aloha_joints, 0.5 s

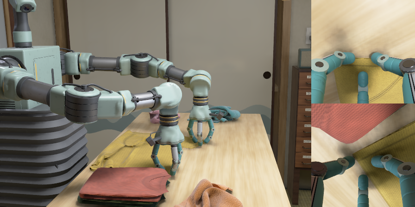R joints 80 24 -85 73 -134 107 75, 591 -143 838, 0 0 -100, -50 87 0, 31, tips 0 -24 147, 21 12 147, -20 12 146. L joints 89 12 -109 41 -102 91 -89, 665 169 838, 0 0 -100, 2 -100 0, 31, tips 0 23 146, 20 -12 146, -21 -12 146. Torso joints 325. Base. Camera 784 -1279 1290, -20 96 -20, 98 20 -3
[1.558, 0.213, -1.911, 0.707, -1.789, 1.596, -1.560, 0.22, 0.000, 0.023, 0.146, 0.020, -0.012, 0.146, -0.021, -0.012, 0.146, 1.391, 0.411, -1.475, 1.281, -2.333, 1.868, 1.316, 0.22, 0.000, -0.024, 0.147, 0.021, 0.012, 0.147, -0.020, 0.012, 0.146, 0.325, 0.000, 0.000, 0.000]

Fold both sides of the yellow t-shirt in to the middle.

[1.543, 0.202, -1.910, 0.680, -1.787, 1.589, -1.571, 0.22, 0.000, 0.024, 0.146, 0.021, -0.012, 0.146, -0.021, -0.012, 0.146, 1.385, 0.410, -1.475, 1.276, -2.334, 1.862, 1.316, 0.23, 0.000, -0.024, 0.147, 0.021, 0.012, 0.147, -0.020, 0.012, 0.147, 0.325, 0.000, 0.000, 0.000]
